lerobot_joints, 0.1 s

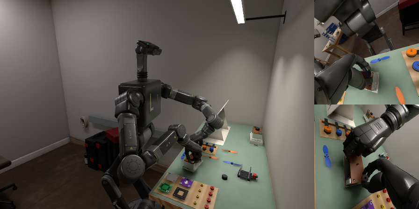R joints 28 44 -54 133 30 -74 33, 332 -94 923, 0 0 -100, 80 60 1, 15, tips 15 31 124, 24 61 125, 6 61 125, -10 43 56, -22 42 51. L joints 71 18 -89 87 109 -89 -97, 329 18 925, 0 1 -100, 96 27 0, 23, tips 16 -26 124, 24 -64 125, 6 -65 125, -10 -43 56, -22 -41 51. Torso joints 379. Base. Camera 437 -945 1463, -34 91 -25, 94 35 0
{"right_j1.pos": 28.5, "right_j2.pos": 43.9, "right_j3.pos": -54.5, "right_j4.pos": 133.0, "right_j5.pos": 30.4, "right_j6.pos": -74.0, "right_j7.pos": 32.7, "right_grip.pos": 16, "right_thumb_x.pos": 14.6, "right_thumb_y.pos": 31.1, "right_thumb_z.pos": 124.1, "right_index_x.pos": 24.1, "right_index_y.pos": 61.3, "right_index_z.pos": 124.9, "right_middle_x.pos": 6.4, "right_middle_y.pos": 60.9, "right_middle_z.pos": 124.6, "right_ring_x.pos": -9.8, "right_ring_y.pos": 43.2, "right_ring_z.pos": 55.6, "right_little_x.pos": -21.7, "right_little_y.pos": 41.7, "right_little_z.pos": 50.9, "left_j1.pos": 70.9, "left_j2.pos": 18.2, "left_j3.pos": -88.8, "left_j4.pos": 87.0, "left_j5.pos": 108.9, "left_j6.pos": -88.6, "left_j7.pos": -96.8, "left_grip.pos": 24, "left_thumb_x.pos": 15.6, "left_thumb_y.pos": -26.3, "left_thumb_z.pos": 124.3, "left_index_x.pos": 24.4, "left_index_y.pos": -63.6, "left_index_z.pos": 125.4, "left_middle_x.pos": 6.4, "left_middle_y.pos": -64.7, "left_middle_z.pos": 125.3, "left_ring_x.pos": -10.3, "left_ring_y.pos": -42.9, "left_ring_z.pos": 56.2, "left_little_x.pos": -21.9, "left_little_y.pos": -41.5, "left_little_z.pos": 50.6, "t1.pos": 379.0, "forward.pos": 0.0, "left.pos": 0.0, "turn_left.pos": 0.0}

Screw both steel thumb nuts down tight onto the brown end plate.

{"right_j1.pos": 28.4, "right_j2.pos": 43.9, "right_j3.pos": -54.5, "right_j4.pos": 132.9, "right_j5.pos": 30.3, "right_j6.pos": -74.0, "right_j7.pos": 32.7, "right_grip.pos": 0, "right_thumb_x.pos": 17.7, "right_thumb_y.pos": 57.2, "right_thumb_z.pos": 114.0, "right_index_x.pos": 21.4, "right_index_y.pos": 47.9, "right_index_z.pos": 120.0, "right_middle_x.pos": 5.6, "right_middle_y.pos": 49.1, "right_middle_z.pos": 119.5, "right_ring_x.pos": -10.0, "right_ring_y.pos": 43.5, "right_ring_z.pos": 55.4, "right_little_x.pos": -21.0, "right_little_y.pos": 40.9, "right_little_z.pos": 51.6, "left_j1.pos": 68.7, "left_j2.pos": 26.3, "left_j3.pos": -86.9, "left_j4.pos": 95.3, "left_j5.pos": 106.1, "left_j6.pos": -74.1, "left_j7.pos": -76.3, "left_grip.pos": 27, "left_thumb_x.pos": 15.2, "left_thumb_y.pos": -24.8, "left_thumb_z.pos": 124.3, "left_index_x.pos": 24.4, "left_index_y.pos": -66.2, "left_index_z.pos": 125.4, "left_middle_x.pos": 6.4, "left_middle_y.pos": -66.4, "left_middle_z.pos": 125.3, "left_ring_x.pos": -10.3, "left_ring_y.pos": -42.0, "left_ring_z.pos": 57.1, "left_little_x.pos": -21.5, "left_little_y.pos": -41.5, "left_little_z.pos": 50.5, "t1.pos": 379.7, "forward.pos": 0.0, "left.pos": 0.0, "turn_left.pos": 0.0}
